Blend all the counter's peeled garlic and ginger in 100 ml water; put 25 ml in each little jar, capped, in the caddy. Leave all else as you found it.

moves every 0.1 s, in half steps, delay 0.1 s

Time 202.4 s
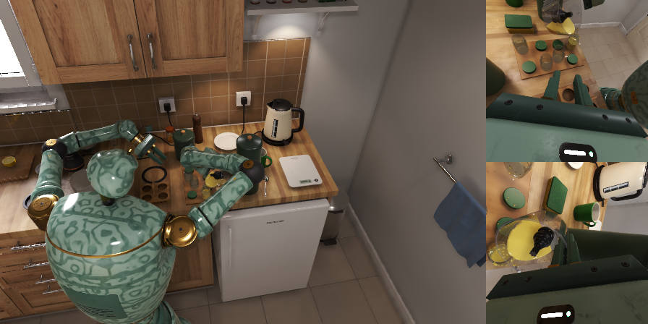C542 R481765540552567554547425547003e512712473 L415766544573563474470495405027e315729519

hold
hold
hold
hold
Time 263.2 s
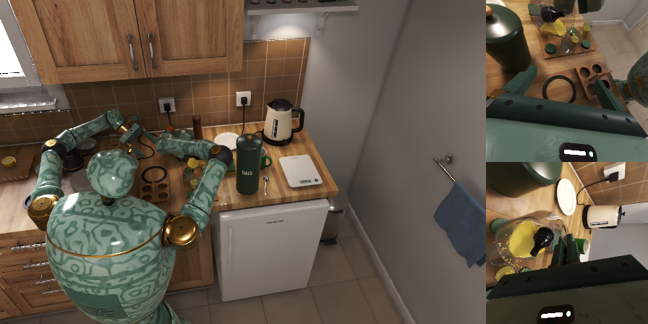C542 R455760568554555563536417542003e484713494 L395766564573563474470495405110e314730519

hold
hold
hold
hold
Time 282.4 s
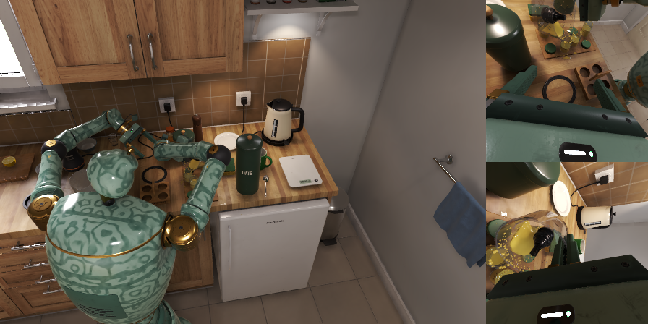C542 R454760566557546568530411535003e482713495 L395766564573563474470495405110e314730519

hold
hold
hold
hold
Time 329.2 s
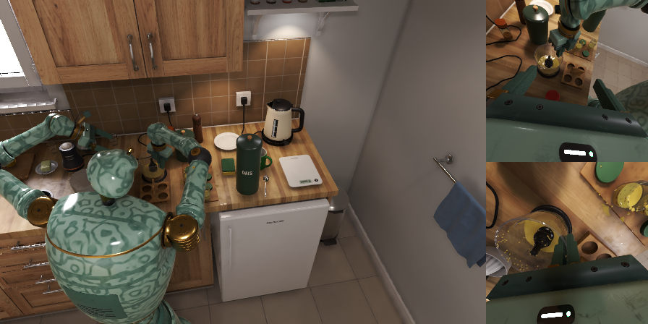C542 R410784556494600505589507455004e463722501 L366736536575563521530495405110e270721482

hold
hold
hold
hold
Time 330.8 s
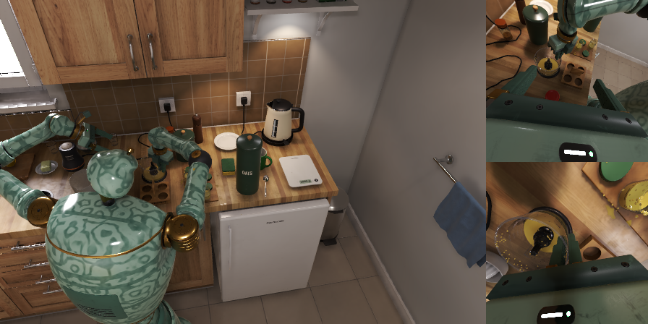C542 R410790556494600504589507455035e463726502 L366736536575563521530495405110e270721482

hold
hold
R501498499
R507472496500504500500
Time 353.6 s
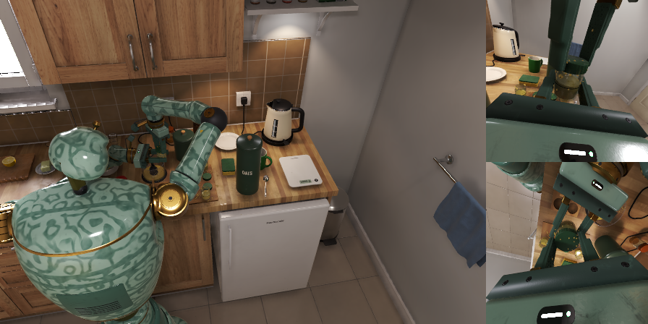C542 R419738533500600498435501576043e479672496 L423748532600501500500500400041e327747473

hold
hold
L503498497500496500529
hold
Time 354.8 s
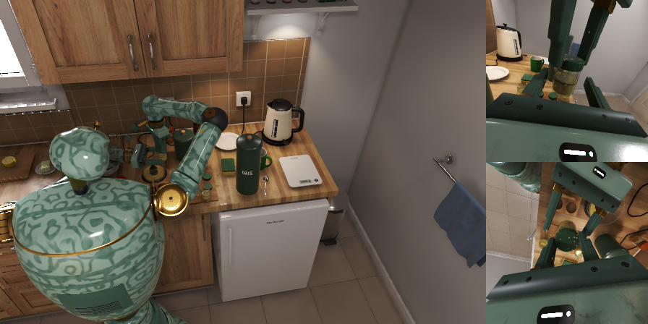C542 R419738533500600500435500576043e479673495 L415747532600501502502500400070e319748472

R469498497500422497500 L400438488
R465498495499400496500 L405424486
R465500498497396497500 L404432484
R463500497499394499500 L393450484500502497500
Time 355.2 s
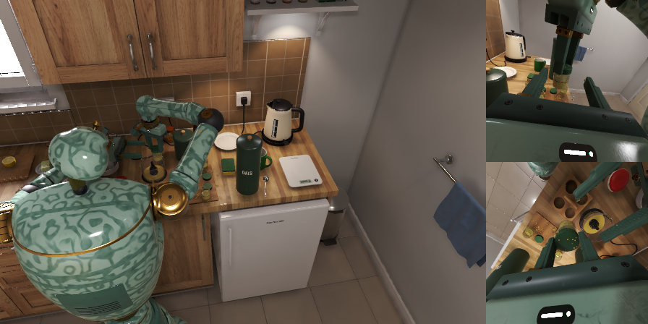C542 R412738533502600499403502522043e474677499 L395734529600501503503500400070e301744469

R463500497499394499500 L384472484e431494463
R463502497497394497500 L380488482
R463504497497396497500 L382494481
R465506498497396497500 L379498481
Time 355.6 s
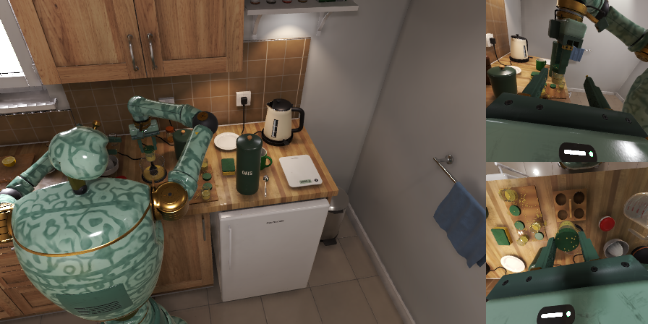C542 R404738533503600499414503448043e468683504 L370730526600500503503500400070e286742460

R466508497497396497500 L384498484
R469512497496394499500e469546519 L422498489
R469516497496394499500e470548515 L468498495
R473522498494396497500e470548512
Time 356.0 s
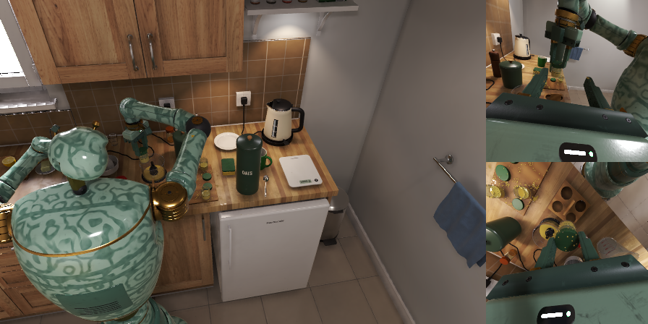C542 R398741532505600499473501404043e462692507 L354730524600500502502499400070e278740455

R476524498494394497500e469550511
R477528497494394497500
R483530497494396497500
R487530498493396498500
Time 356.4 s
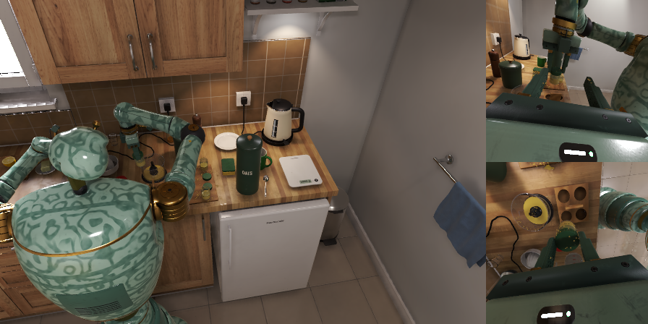C542 R393747532508600499547496412043e456703509 L354730524600500502502500400070e279740455

R493534498493396498500
R496536499493396498500e486564497
R499536499492394497500e486566494
R501534499492396497500e490550493
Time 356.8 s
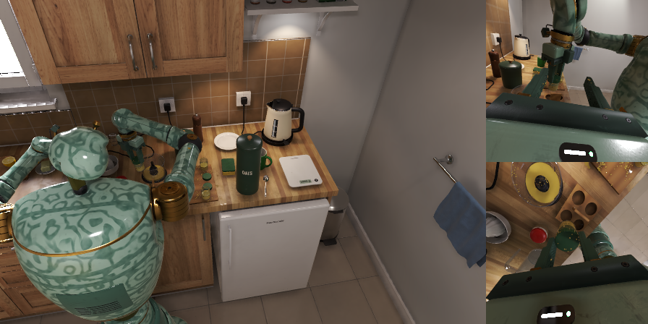C542 R392754532509600499595491469043e453715508 L354730524600500502502500400070e279740455

R501534499490396498500e494536494
R501534499490394498500e497530494
R501538499490394498500e494530494
R500536500490394498500e497524494
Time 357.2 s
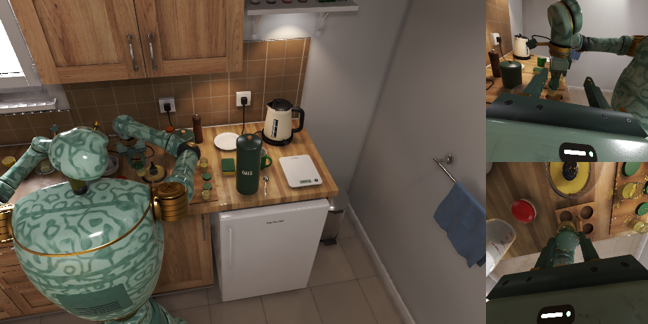C542 R392762532511599499590490542043e452722507 L354730524600500502502500400070e279740455

R500536497489394497500e494528491
R500534497487394498500e494530491
R501536499487398498500e493532490
R501554499490412498500e495542486
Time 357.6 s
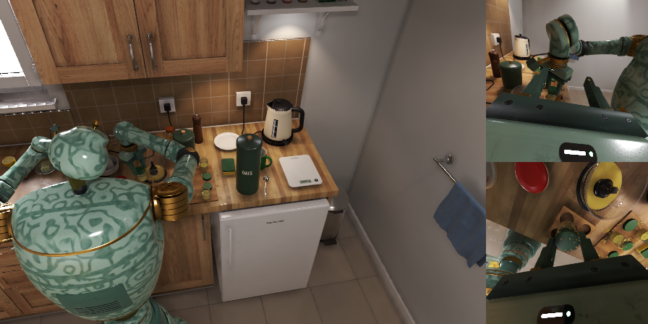C542 R392770532513599499536496593043e450728505 L354730524600500502502500400070e279740455

R501568499493436498500e492554480
R501552499494464500500
R500520500497486500500
hold
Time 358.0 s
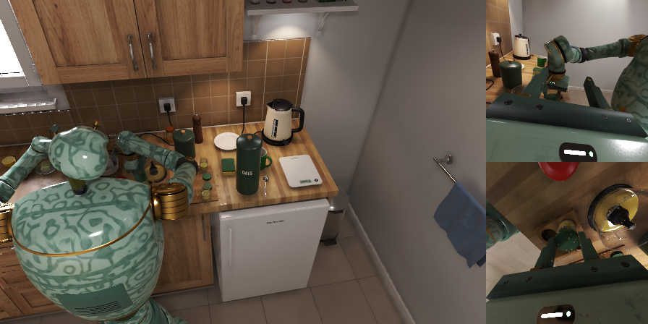C542 R392780532514599499506501600043e449736502 L354730524600500502502499400070e279740455

hold
hold
hold
hold
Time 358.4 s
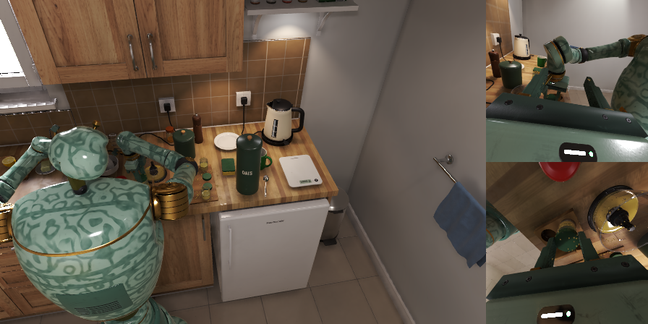C542 R392780532514599499506501600043e449736502 L354730524600500502502500400070e279740455

R507508499
R514520500501500499500
R513524499
R504518499
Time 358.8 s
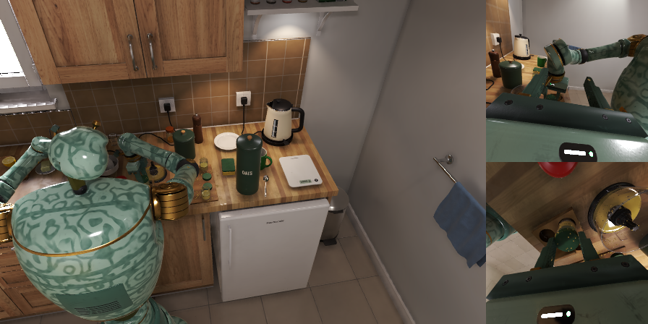C542 R394783532515599499506500600043e450739501 L354730524600500502502500400070e279740455

R500510500501500504500
R499502501501500510500
R503502500501500513500
R506504497500500514500
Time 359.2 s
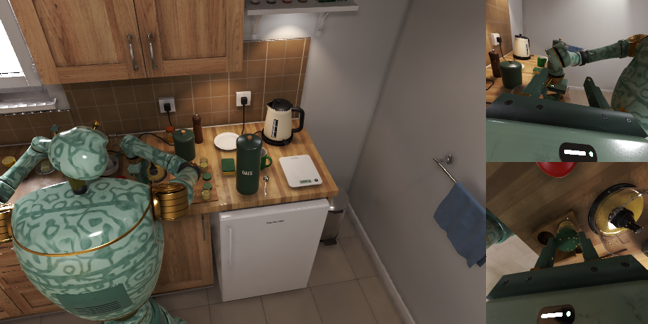C542 R394785532509600500506500600043e452741499 L354730524600500502502500400070e279740455

R507506499501500513500
R507506499500500511500
R504514499500500508500
R501522499
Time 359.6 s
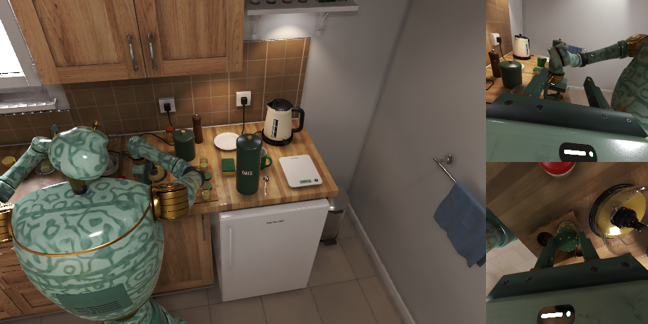C542 R395787532501600500506500600043e456745497 L354730524600500502502500400070e279740455

R500518497
R500506500501500499500
hold
hold
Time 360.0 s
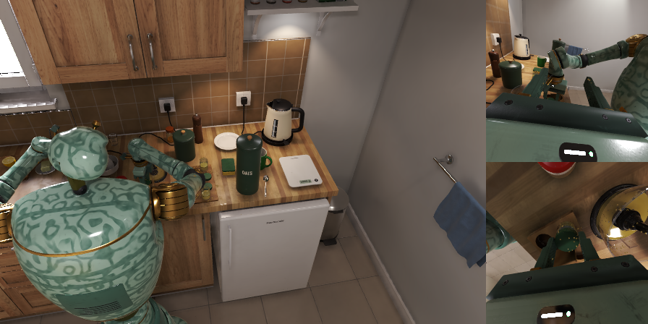C542 R395789532501600500506500600043e456746496 L354730524600500502502500400070e279740455

hold
hold
hold
hold
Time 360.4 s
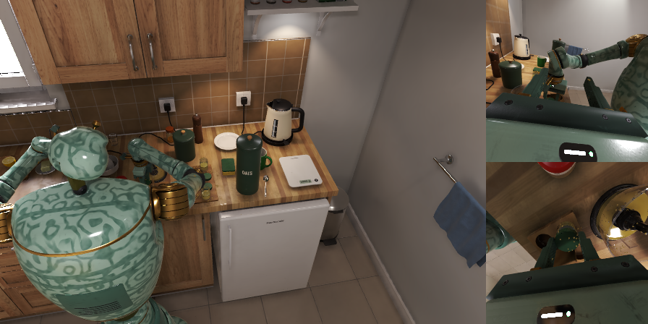C542 R395789532501600500506500600043e456746496 L354730524600500502502500400070e279740455

hold
hold
hold
hold
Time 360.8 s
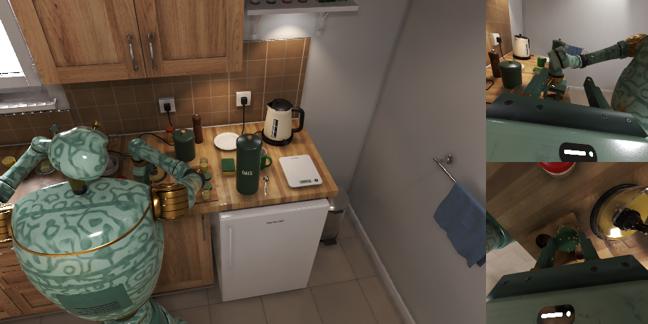C542 R395789532501600500506500600043e456746496 L354730524600500502502500400070e279740455

hold
hold
hold
hold
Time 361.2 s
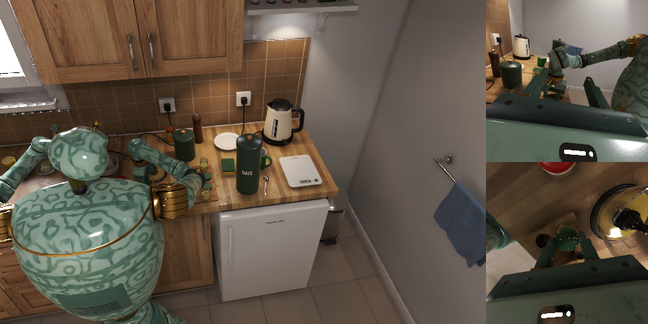C542 R395789532501600500506500600043e456746496 L354730524600500502502500400070e279740455

hold
R501504499500500500515
hold
hold
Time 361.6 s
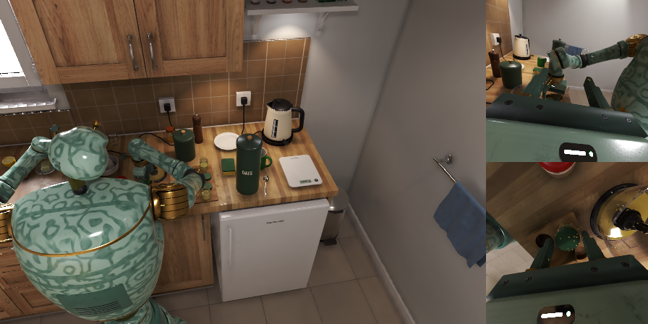C542 R395789532501600500506500600058e456746496 L354730524600500502502499400070e279740455

hold
hold
hold
R500492500
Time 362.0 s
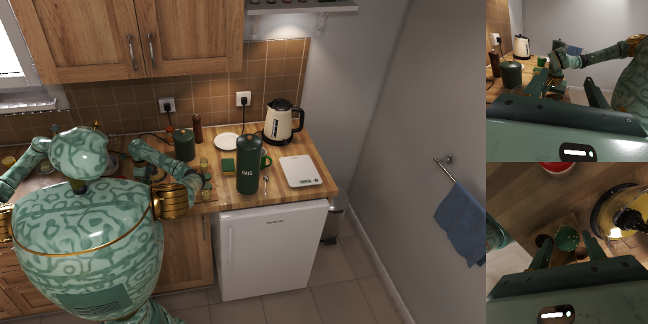C542 R395789532501600500506500600058e456747496 L354730524600500502502500400070e279740455

R500450500500508500500
R506408500500516500500
R538408502500526500500
R575432506500532500500
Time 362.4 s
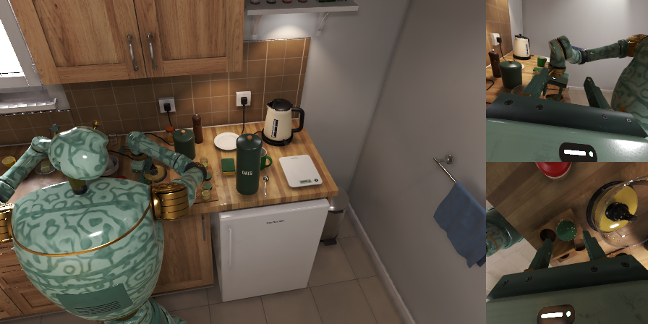C542 R398775532501600500517500599058e461737501 L354730524600500502502500400070e279740455

R604464510500536500500
R619484511499536501500
R621494511499538501500e594492465
R624498511500538500500e590494458
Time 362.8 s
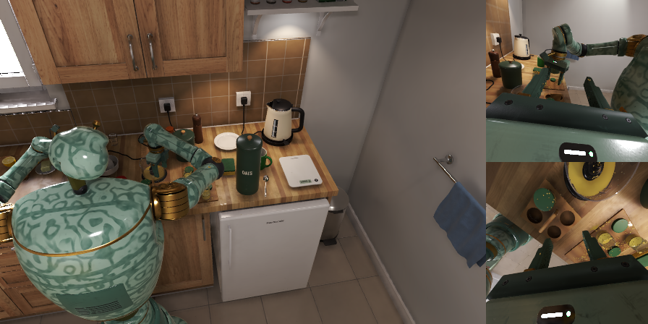C542 R421770534500600500542500591058e480732497 L354730524600500502502500400070e279740455

R621500511499536499500
R624500511499536499500
R621502511500538500500
R619508511500536500500
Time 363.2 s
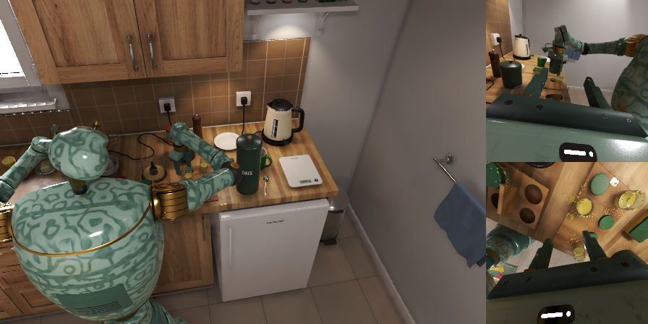C542 R446771537500600500564500577058e497729487 L354730524600500502502500400070e279740455

R609528509500536500500
R593552507500536500500
R555584505500530497500
R520598500500524497500
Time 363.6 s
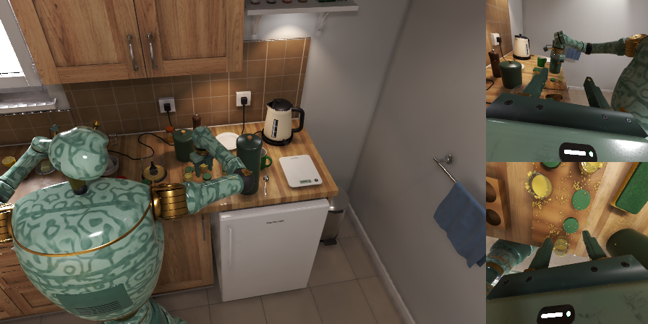C542 R465781538500600500581500558058e504731478 L355730524600500502502500400070e279740455

R499570499
R497526500501504501500
hold
hold
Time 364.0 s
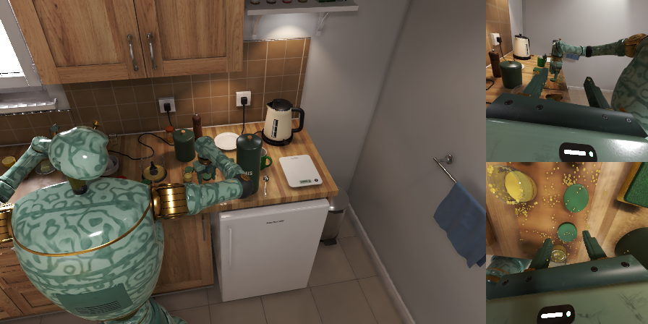C542 R465790538500600500584501554058e503735477 L354730524600500502502500400070e279740455

hold
hold
hold
hold
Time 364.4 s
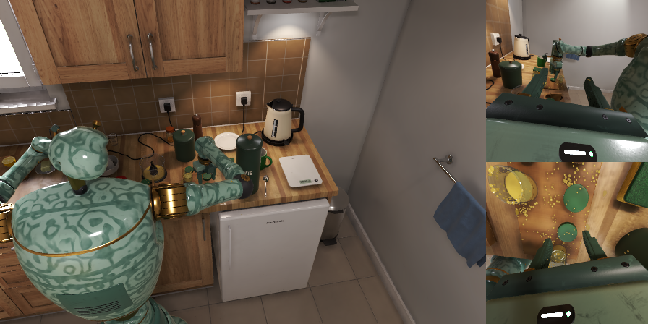C542 R465790538500600500584500554058e503735477 L354730524600500502502500400070e279740455

R499526499
R497552497
R497554497
R499534499
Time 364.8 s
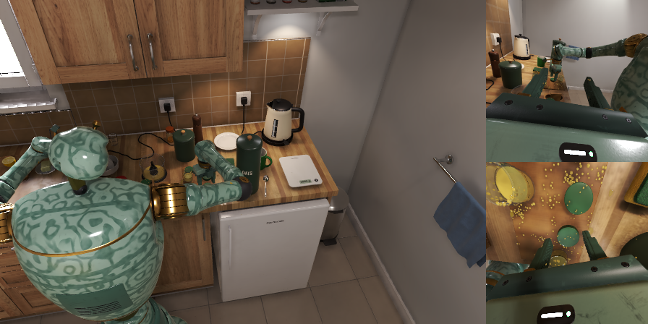C542 R464798538499600500584501554058e502738476 L354730524600500502502499400070e279740455

R499516499
hold
hold
hold
